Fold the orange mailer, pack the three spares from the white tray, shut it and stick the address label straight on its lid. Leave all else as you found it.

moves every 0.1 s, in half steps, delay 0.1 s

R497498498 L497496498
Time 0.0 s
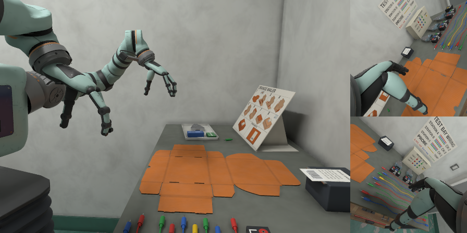C513 R459532350500600500593500463081t513490603i518589604m503590605e414480287 L487528447500600500407500537081t513510603i518411604m503411605e422519504

B500503501
B500511505
R498496503 L498498503 B500521510
R500496510 B500531515
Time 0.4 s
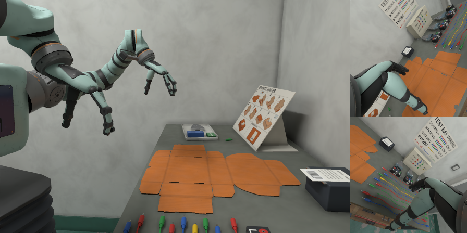C513 R460532354500600501594500465081t513490603i518589604m503590605e417480292 L487527452500600501406500535081t513510603i518411604m503411605e422519510

B499540519
B499549522
B499556526
B499560528
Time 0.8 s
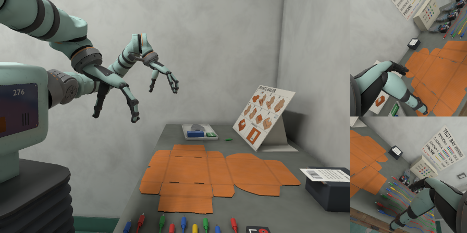C513 R468532377500600500595500470081t513490603i518589604m503590605e427480308 L489528477500600500405500530081t513510603i518411604m503411605e421520526

B498563530
B498565531
B498565530
B498564529
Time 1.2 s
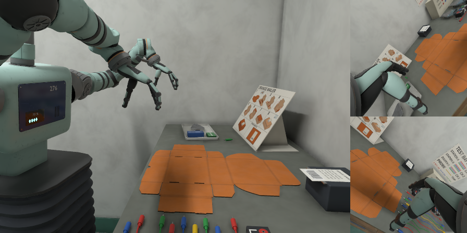C513 R477532414500600500598500479081t513490603i518589604m503590605e442480341 L489528515500600500402500521081t513510603i518411604m503411605e416520557

B499560528
B499554526
B499548523
B499540519
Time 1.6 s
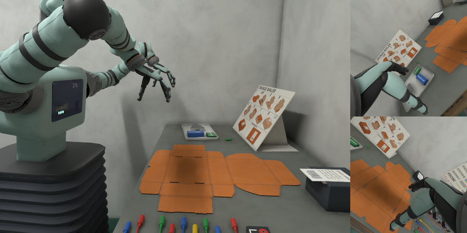C513 R483532452500600500599500488081t513490603i518589604m503590605e456480378 L485528553500600500401500512081t513510603i518411604m503411605e408519591

B500531515
B500521510
B500511505
hold
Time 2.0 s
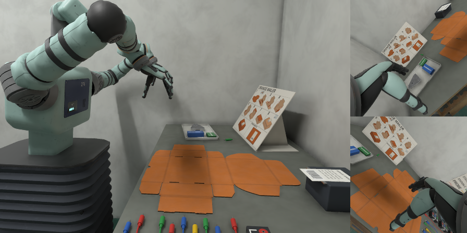C513 R484532465500600499600500491081t513490603i518589604m503590605e459480391 L483528567500600500400500509081t513510603i518411604m503411605e405519602

hold
hold
hold
hold
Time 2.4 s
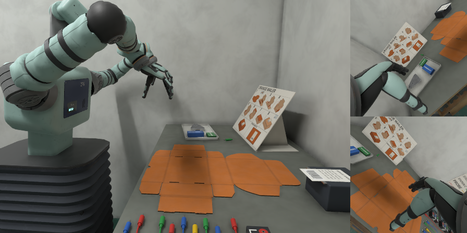C513 R484532463500600500600500491081t513490603i518589604m503590605e460480391 L483527565500600500400500509081t513510603i518411604m503411605e405519602

hold
hold
hold
hold
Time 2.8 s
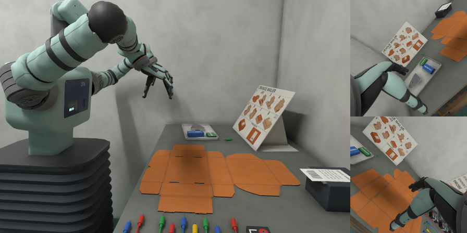C513 R484532464500600500600500491081t513490603i518589604m503590605e460480391 L483528566500600500400500509081t513510603i518411604m503411605e405519602

hold
Lm500501500
Li498500500m500516499
Li496500500m500537488
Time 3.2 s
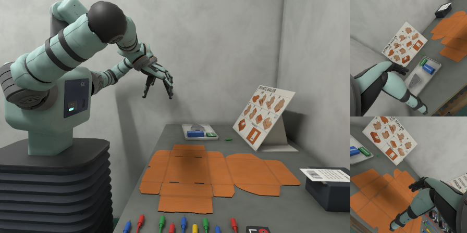C513 R484532464500600500600500491081t513490603i518589604m503590605e460480391 L483528566500600500400500509081t513510603i517411604m503414605e405519602

Li496500500m501547468
Li497500500m502536463
Lm501517472
hold
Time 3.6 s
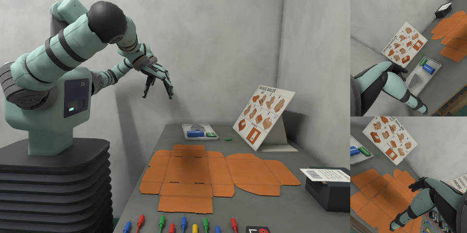C513 R484532464500600500600500491081t513490603i518589604m503590605e460480391 L483528566500600500400500509061t513510603i513411604m505462569e405519602

Lm500502494
Lm500500496
Rm500499500
Ri498500500m500484499
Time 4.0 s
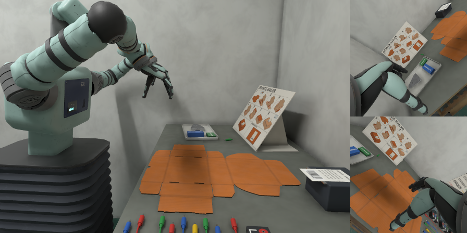C513 R484532464500600500600500491081t513490603i518589604m503589605e460480391 L483528566500600500400500509061t513511603i513411604m505464563e405519602

Ri496500500m500463488
Ri496500500m501453468
Ri497500500m502464463
Rm501483472
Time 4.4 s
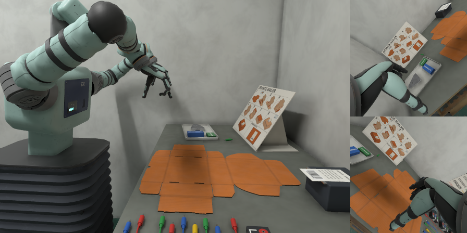C513 R484532464500600500600500491065t513490603i514589604m504546585e460480391 L483528566500600500400500509061t513511603i513411604m505463563e405519602

hold
Rm500498494
Rm500500496
L500498500
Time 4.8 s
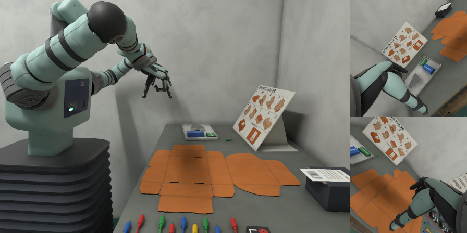C513 R484532464500600500600500491061t513489603i513589604m505536565e460480391 L483528566500600500400500509061t513511603i513411604m505463563e405519602

L505502506496500499500
L516510519490502498500e506530502
L529522528485506494500e517554497
L546538532480508493500e526570494
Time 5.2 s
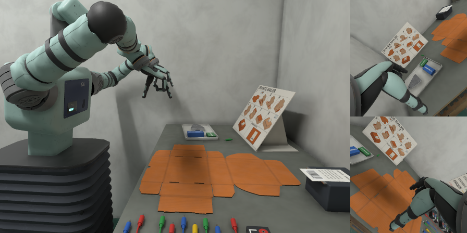C513 R484532464500600500600500491061t513489603i513589604m505537563e460480391 L486530569501600494400501510061t513511603i513411604m505463563e406522602

L563556529477512494500e541580487
L581578510474518492500e562594475
L600596480474526492500e579600460
L614606438480534491500
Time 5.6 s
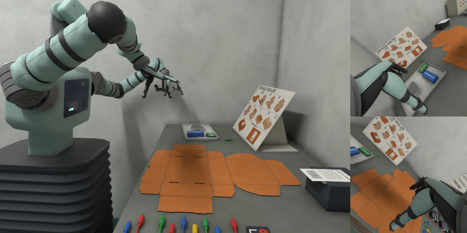C513 R484532464500600500600500491061t513489603i513589604m505537563e460480391 L502545572503597475403509521061t513511603i513411604m505463563e414540599

L623606391485542490500
L622596346492548487500e627560409
L612582312501552484500e627536396
L593560297509554480500e620514388
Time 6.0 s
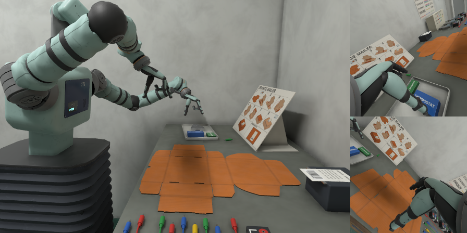C513 R484532464500600500600500491061t513489603i513589604m505537563e460480391 L529568546499594465416518551061t513511603i513411604m505463563e440556583

L571540298515552479500e607494389
L549524315519548477500e589482397
L531510344520542478500e570474407
L518502381518532481500e550474425
